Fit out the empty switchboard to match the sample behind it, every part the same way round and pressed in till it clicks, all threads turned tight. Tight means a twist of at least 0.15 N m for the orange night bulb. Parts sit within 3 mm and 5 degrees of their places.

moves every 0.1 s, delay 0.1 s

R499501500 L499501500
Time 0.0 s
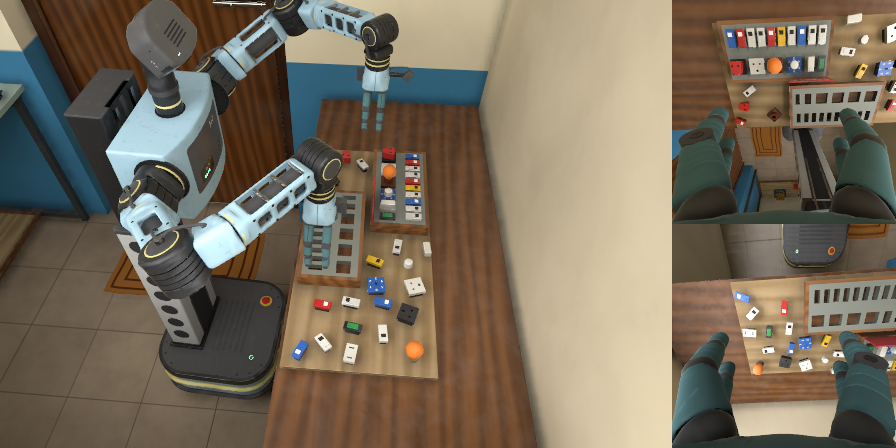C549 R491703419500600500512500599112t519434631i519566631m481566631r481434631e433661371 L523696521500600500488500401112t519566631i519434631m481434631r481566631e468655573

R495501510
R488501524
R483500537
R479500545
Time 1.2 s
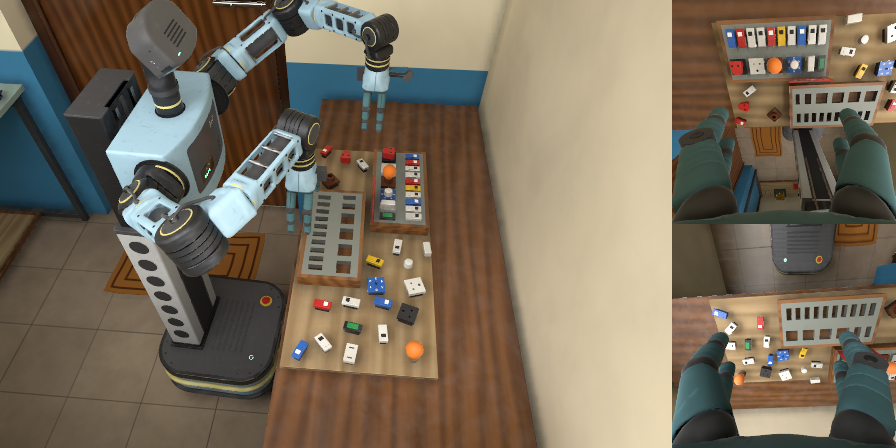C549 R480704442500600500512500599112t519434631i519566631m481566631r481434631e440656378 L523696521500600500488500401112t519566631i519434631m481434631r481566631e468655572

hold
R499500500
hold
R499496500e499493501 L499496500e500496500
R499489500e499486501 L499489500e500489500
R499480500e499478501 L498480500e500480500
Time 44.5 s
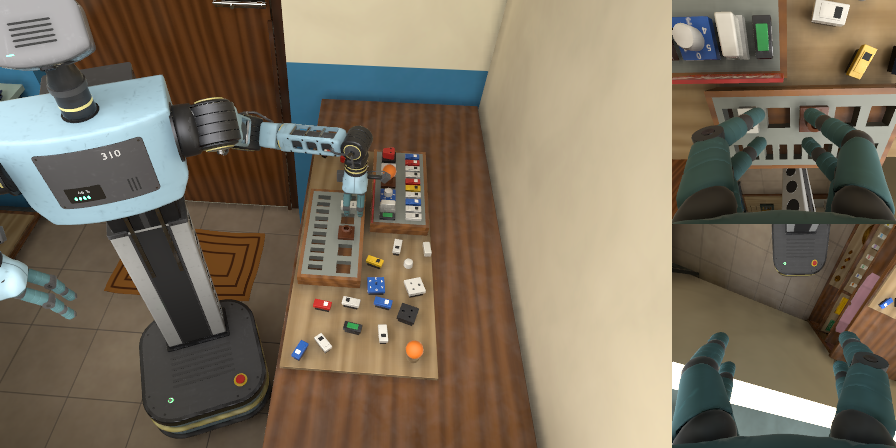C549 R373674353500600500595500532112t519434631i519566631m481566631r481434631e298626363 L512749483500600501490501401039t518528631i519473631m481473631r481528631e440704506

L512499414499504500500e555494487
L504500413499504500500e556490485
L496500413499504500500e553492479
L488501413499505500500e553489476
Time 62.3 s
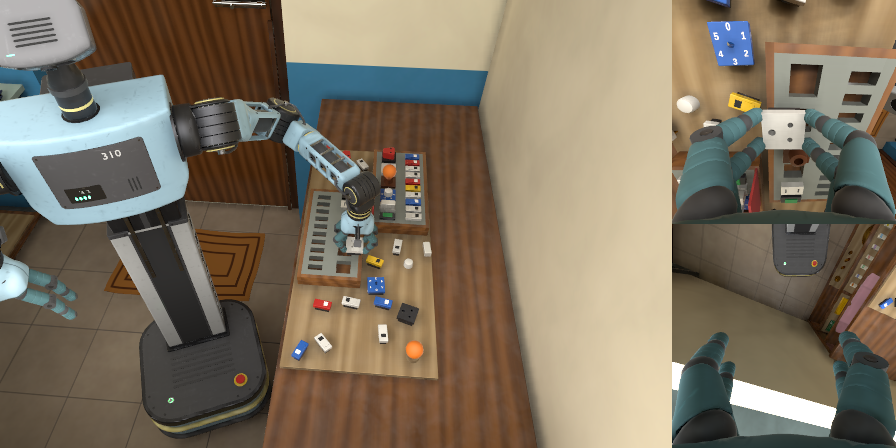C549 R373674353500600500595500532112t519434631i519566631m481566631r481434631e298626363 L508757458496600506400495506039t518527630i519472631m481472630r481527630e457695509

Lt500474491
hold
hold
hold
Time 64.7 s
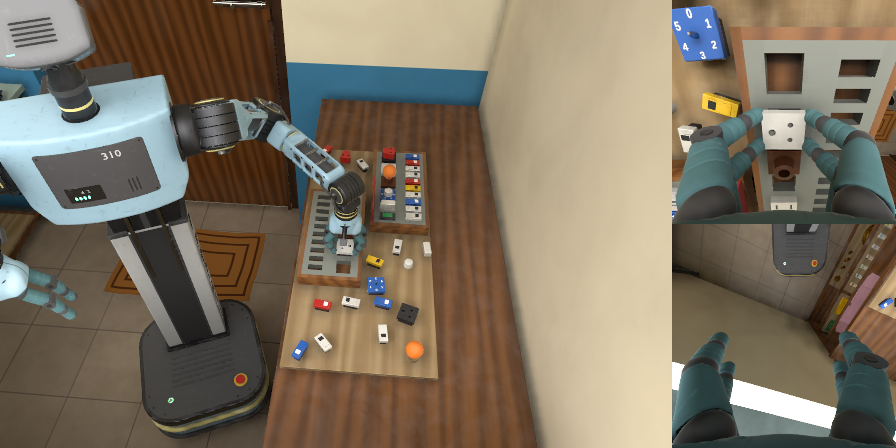C549 R373674353500600500595500532112t519434631i519566631m481566631r481434631e298626363 L504762460500600500400500508039t518527630i519472631m481472630r481527630e449696510

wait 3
Lt500480494i500533487m500533487r500468487
Lt500493498i500512497m500512497r500488497
Lt500501500i500499500m500499500r500501500
Lt500503500i500497500m500497500r500503500
Lt500505500i500495500m500495500r500505500
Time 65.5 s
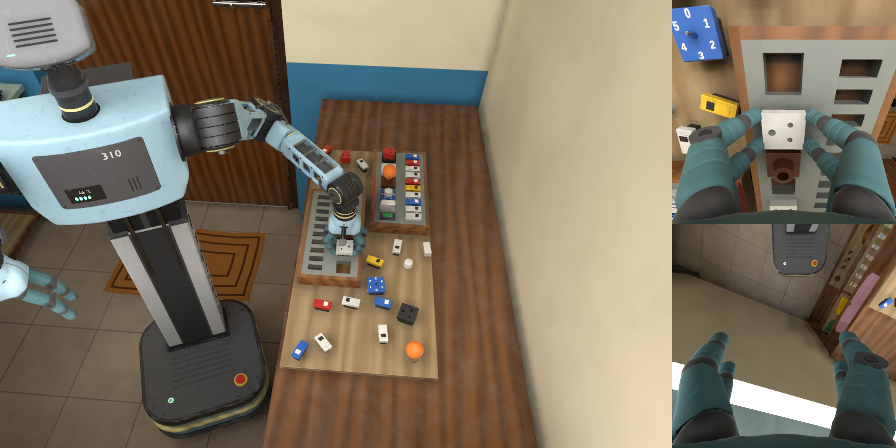C549 R373674353500600500595500532112t519434631i519566631m481566631r481434631e298626363 L504763460501600500400501508044t518529630i519469631m481470631r481530631e448696511

Lt500509501i500492500m500492500r500509500
Lt500507501
L500501501i500496500m500496500r500505500
hold
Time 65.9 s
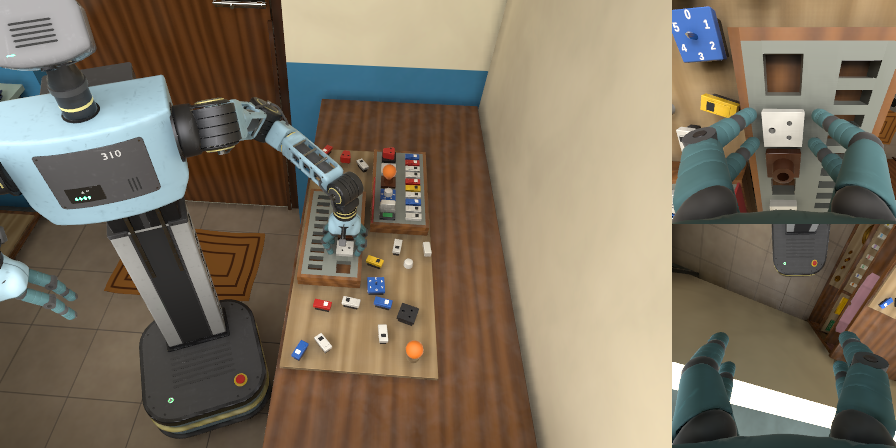C549 R373674353500600500595500532112t519434631i519566631m481566631r481434631e298626363 L504763460501600499400501508058t518537631i519463631m481463631r481537631e448696511

hold
L500500500
L500494501e499501499
L500488501500500501500t500494500i500506500m500506500r500494500e497504498
L499489501t500488500i500512500m500512500r500488500e496504497
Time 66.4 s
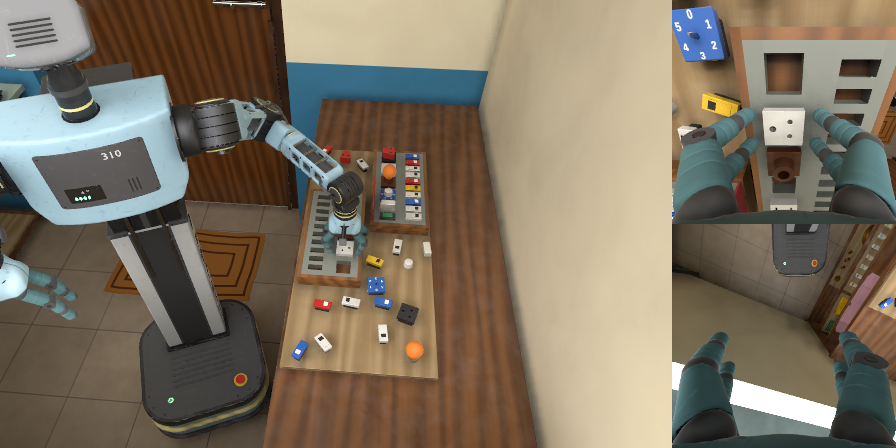C549 R373674353500600500595500532112t519434631i519566631m481566631r481434631e298626363 L504761460501600500400501508057t518536631i519463631m481464631r481537631e448696511

Lt500488500i500512500m500512500r500488500e498503498
Lt500488500i500512500m500512500r500488500
L500501500t500499500i500501500m500501500r500499500
L500502501t500491497i500514496m500514496r500486496
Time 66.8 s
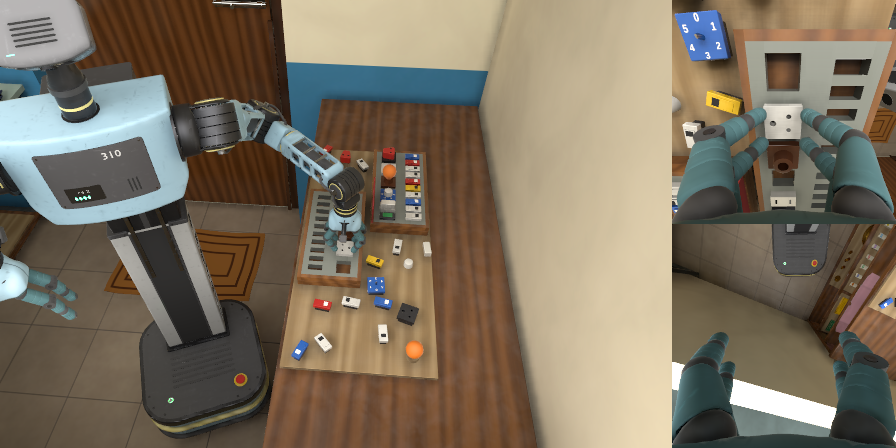C549 R373674353500600500595500532112t519434631i519566631m481566631r481434631e298626363 L504759460500600499400500508032t518523631i519475631m481476631r481525631e447697510

L500504501t500496500i500504500m500504500r500496500
L500509500
L499515500t500497500i500506499m500506499r500494499
L500516500t500483493i500526489m500525489r500475489
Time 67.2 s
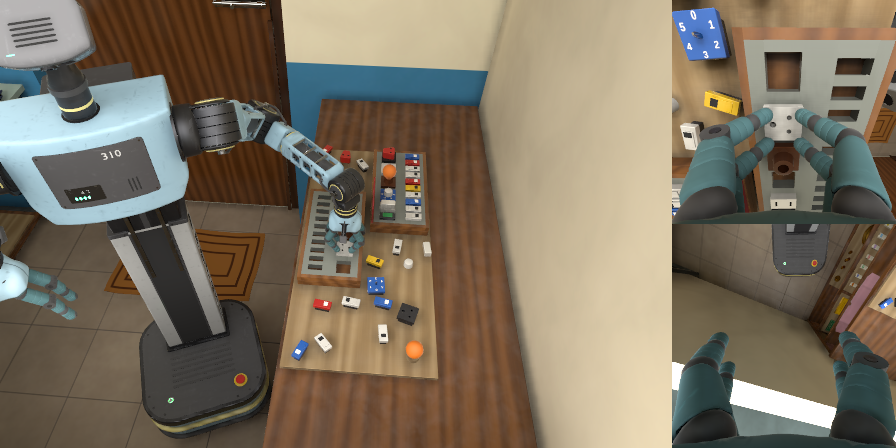C549 R373674353500600500595500532112t519434631i519566631m481566631r481434631e298626363 L504761460500600500400500508022t518519631i519481630m481481630r481520630e447697510

L499515501t500496499i500506499m500506499r500494499
Lt500492498i500508497m500510497r500492497
L502511501501500500500t500499501r500498500
L502511501t500502502i500498501m500499501r500501501
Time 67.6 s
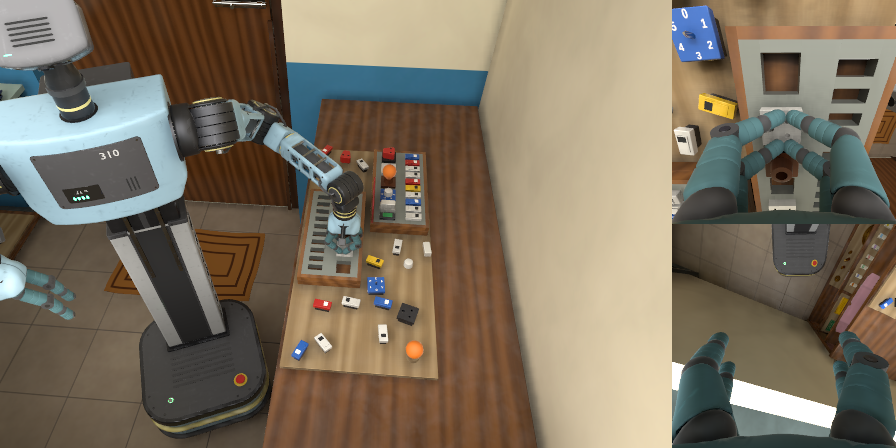C549 R373674353500600500595500532112t519434631i519566631m481566631r481434631e298626363 L504763460500600499400500508000t518509627i519494626m481493626r481507626e447697510

Lt500504503i500495503m500496503r500504503
Lt500505503i500493503m500494503r500506503
Lt500506504i500492504m500493504r500507504
Lt500507504m500492504r500508504
L502513501i500492504
L502515501i500491504m500491504r500509504
hold
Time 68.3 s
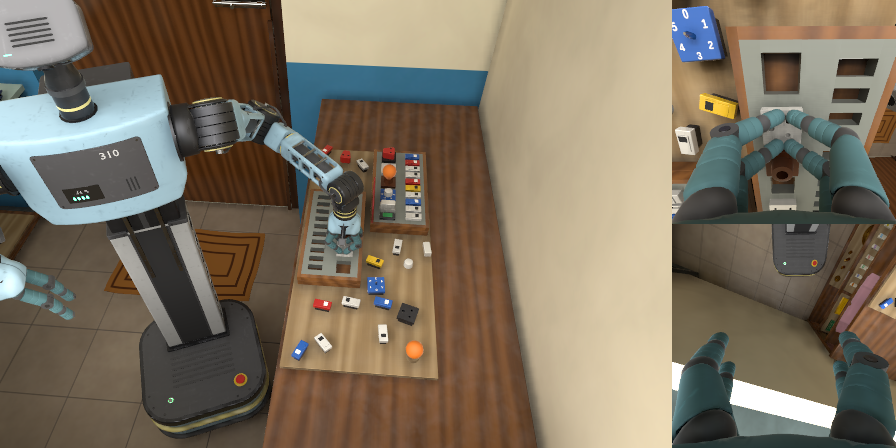C549 R372674353500600500595500532112t519434631i519566631m481566631r481434631e298626363 L504762460500600500400500508001t518510627i519493627m481492627r481507627e448697510

Li500490504m500490504r500510504
Lt501509505i500488505m500488505r500512505
Lt501510505i500486505m500486505r500514505
Lt501511506i500484506m500484506r500516506
Lt501513506i500483506m500483506r500517506
L501514501t501520505i500476505m500477505r500523505
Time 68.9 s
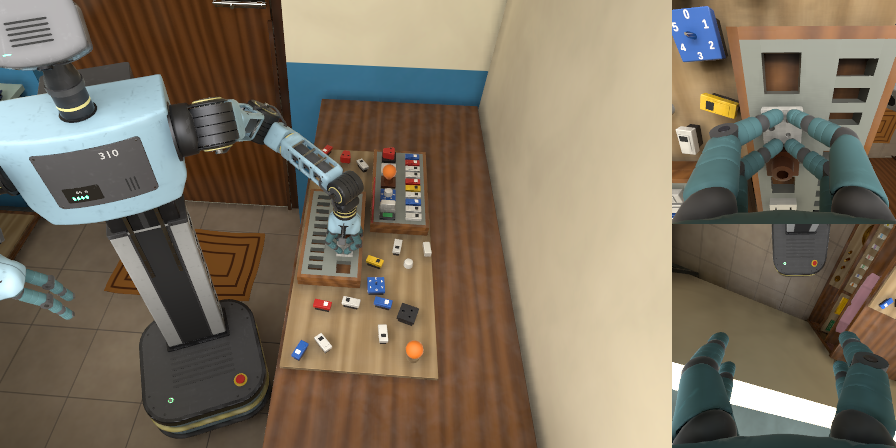C549 R372674353500600500595500532112t519434631i519566631m481566631r481434631e298626363 L504762460500600499400500508004t518510629i519490628m481490628r481510628e448697510

L501503501t501524505i500473504m500473505r500527505e496502499
L502491499i500474504e499500500
L509485492500502500500t500533500i500466499m500466500r500534500
L519480480500504500500t500514498i500484498m500481498r500515498
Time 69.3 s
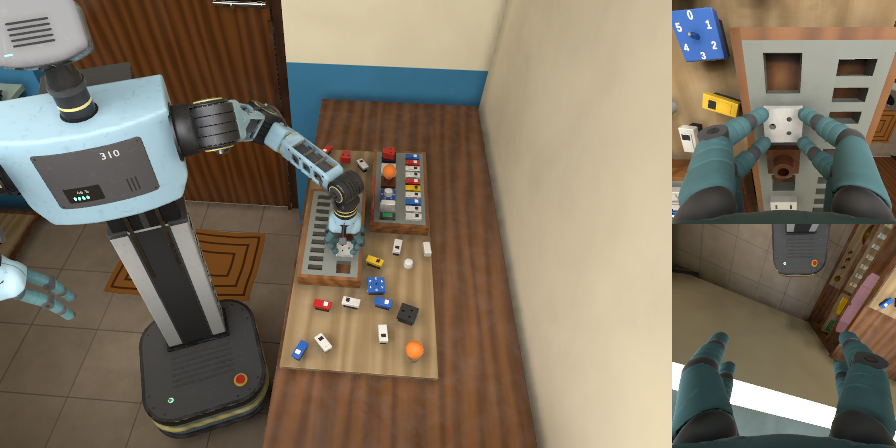C549 R373674353500600500595500532112t519434631i519566631m481566631r481434631e298626363 L505761460500600500400500508048t519532634i519468633m481468633r481532633e448698509

L530483465500507500500t499502498i500498498m500497498r500501498
L540489451500509500500t500493499i500508500m500508499r500492499e557506469
L546495443500510500500t500493500e563505459
L549497439500511499500i500505500m500506500e563501453
